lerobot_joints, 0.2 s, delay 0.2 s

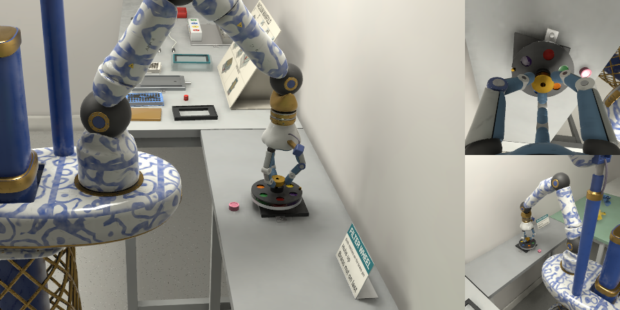R joints 14 22 15 117 -9 42 -158, 460 -7 74, 0 -1 -100, -96 27 0, 31, tips 0 -23 146, 21 11 146, -21 12 147. Torso joints 543. Base. Camera 161 -1380 817, 12 89 -44, 99 -11 4
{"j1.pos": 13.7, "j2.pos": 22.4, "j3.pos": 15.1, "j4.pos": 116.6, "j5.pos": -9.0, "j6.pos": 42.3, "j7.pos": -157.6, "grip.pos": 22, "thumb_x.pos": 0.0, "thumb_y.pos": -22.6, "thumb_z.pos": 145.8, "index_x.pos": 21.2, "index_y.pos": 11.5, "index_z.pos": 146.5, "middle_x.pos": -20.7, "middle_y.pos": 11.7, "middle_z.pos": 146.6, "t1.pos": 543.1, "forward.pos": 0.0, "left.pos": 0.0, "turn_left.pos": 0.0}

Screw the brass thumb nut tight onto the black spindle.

{"j1.pos": 13.5, "j2.pos": 22.7, "j3.pos": 15.0, "j4.pos": 116.8, "j5.pos": -9.1, "j6.pos": 41.8, "j7.pos": -157.3, "grip.pos": 11, "thumb_x.pos": 0.0, "thumb_y.pos": -8.3, "thumb_z.pos": 139.2, "index_x.pos": -2.0, "index_y.pos": 1.6, "index_z.pos": 135.4, "middle_x.pos": -0.4, "middle_y.pos": 0.3, "middle_z.pos": 135.6, "t1.pos": 543.0, "forward.pos": 0.0, "left.pos": 0.1, "turn_left.pos": 0.0}
